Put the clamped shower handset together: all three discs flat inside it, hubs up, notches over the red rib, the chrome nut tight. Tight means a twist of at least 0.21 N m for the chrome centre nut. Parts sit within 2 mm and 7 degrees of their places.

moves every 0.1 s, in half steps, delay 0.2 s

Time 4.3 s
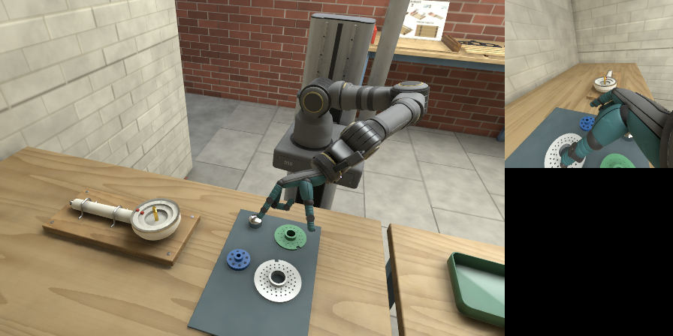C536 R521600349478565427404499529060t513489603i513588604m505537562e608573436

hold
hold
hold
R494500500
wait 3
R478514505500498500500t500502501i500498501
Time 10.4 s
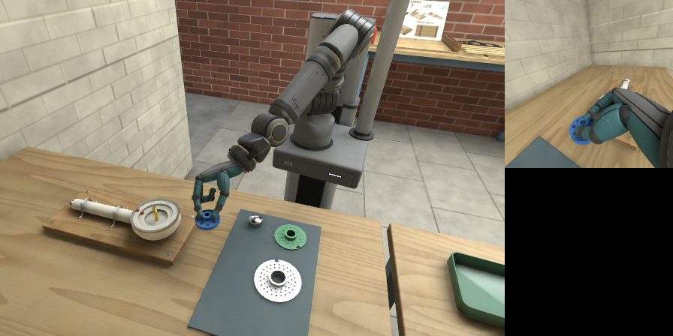C536 R482599353494562422400500508006t514526605i513552605m506537555e561535438

R414504534500484500500t501513496i502488496m500500499e396504546
R412512536500484500500e391514552
R414516534498484499500e386524561
R429514529498484499500e398528563
R447508523498486499500e417528558
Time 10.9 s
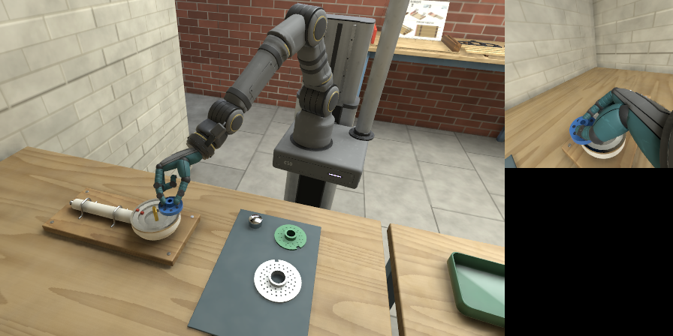C536 R461600362504563422400499494005t514527604i513552605m506538553e530534452

R470504514t501511497i502490497e449520538
R486502507498496499500t500509497i501491497e475512521
Rt500505499i500495499e492504506
Rm500500501
hold
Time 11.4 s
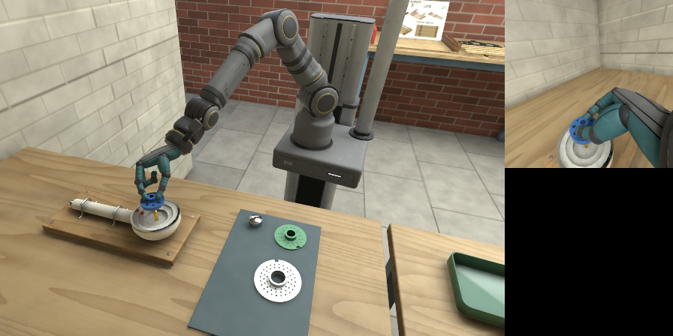C536 R454600365510562422401500487006t513526604i513552605m506538553e520537460

hold
R500502497
R501504496
R501508496
R503510497
R501512498
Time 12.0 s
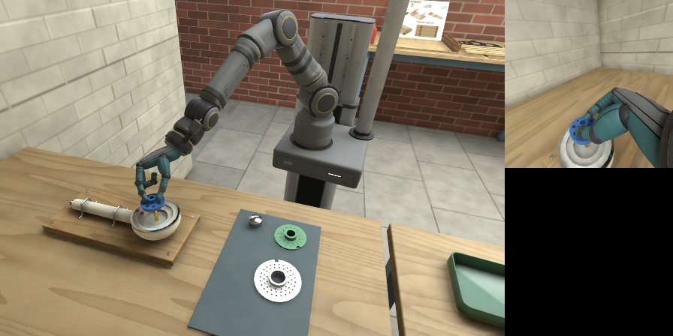C536 R454601365510562422401500487006t513526605i513552606m506538554e519538459

R500512500
R500512500
R500512500
R500512500
R498512499
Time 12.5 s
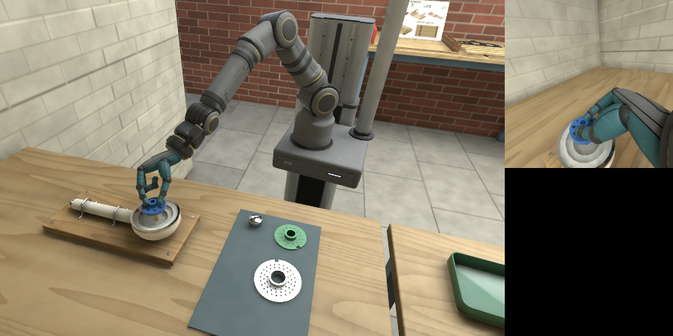C536 R454603364510562422401500487006t513526605i513552606m506538554e519538458

R500512500
R500512500
R500512500
R500512500
R500512500
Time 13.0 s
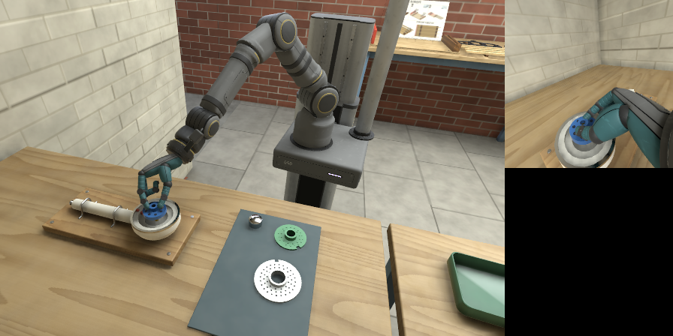C536 R454606364510562422401500487006t513526605i513552606m506538554e518539457

R500512500
R500512500
R500512500
R500512500
R498512499
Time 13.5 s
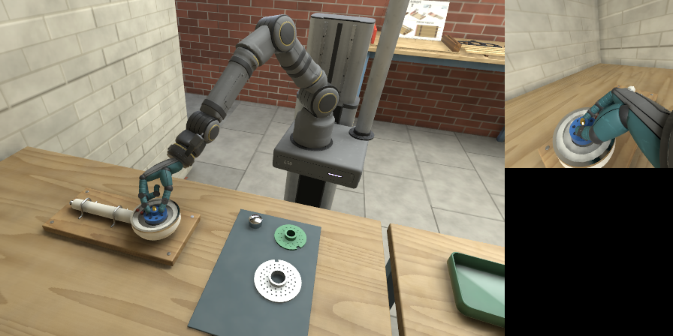C536 R454609364510562422401500487006t513526605i513552606m506538554e518540456

R498510499
R500510500
hold
R500504500
hold
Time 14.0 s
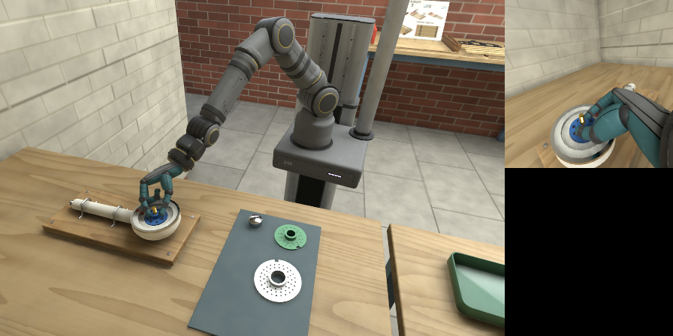C536 R454612364510562422401500487006t513526605i513552606m506538554e517541455

hold
hold
hold
R501500498
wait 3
Rt500504499i501496499m500500501
Rt500501500i500499500
R500498500t500499500i500501500m500500499
R500494500t500498500i500501500m500500499
R501484498t500498500i500502500
R501472498500498500500t500497500i500502500
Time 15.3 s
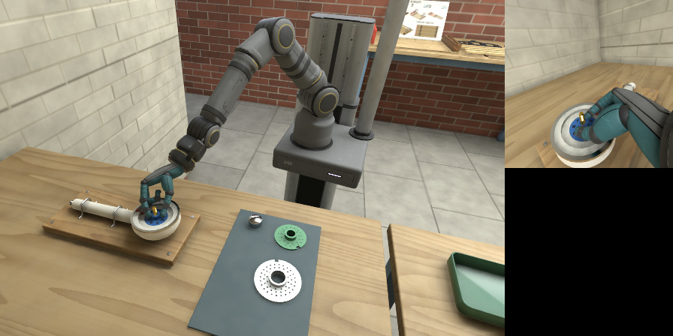C536 R454612364510562422401500487008t513525605i513553606m506538554e517541455

R505458497501486498500t500495500i500505500m500500502
R510446498501474498500t500492500i500508500
R534446500500464500500m500499506
R570454501499460502500m500499506
R603472498499458502500m499499506
